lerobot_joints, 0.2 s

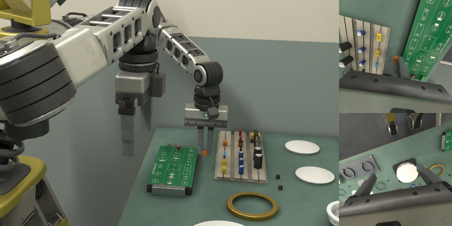R joints 112 45 -86 126 -66 96 -97, 313 -137 1070, 0 0 -100, 0 100 0, 110. L joints 100 70 -119 114 85 -70 138, 377 324 856, 0 0 -100, -100 -8 0, 11. Torso joints 400. Base. Camera 527 -961 1411, -18 93 -33, 98 20 2
{"right_j1.pos": 112.0, "right_j2.pos": 44.8, "right_j3.pos": -86.3, "right_j4.pos": 125.7, "right_j5.pos": -66.1, "right_j6.pos": 96.2, "right_j7.pos": -97.3, "right_grip.pos": 100, "left_j1.pos": 99.5, "left_j2.pos": 70.0, "left_j3.pos": -119.2, "left_j4.pos": 113.6, "left_j5.pos": 84.5, "left_j6.pos": -70.2, "left_j7.pos": 138.2, "left_grip.pos": 10, "t1.pos": 400.4, "forward.pos": 0.0, "left.pos": 0.0, "turn_left.pos": 0.0}

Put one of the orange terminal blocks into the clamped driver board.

{"right_j1.pos": 112.1, "right_j2.pos": 44.8, "right_j3.pos": -86.2, "right_j4.pos": 125.6, "right_j5.pos": -65.8, "right_j6.pos": 96.4, "right_j7.pos": -97.3, "right_grip.pos": 100, "left_j1.pos": 99.3, "left_j2.pos": 63.6, "left_j3.pos": -119.3, "left_j4.pos": 118.8, "left_j5.pos": 83.4, "left_j6.pos": -69.6, "left_j7.pos": 149.8, "left_grip.pos": 0, "t1.pos": 398.9, "forward.pos": 0.0, "left.pos": 0.0, "turn_left.pos": 0.0}
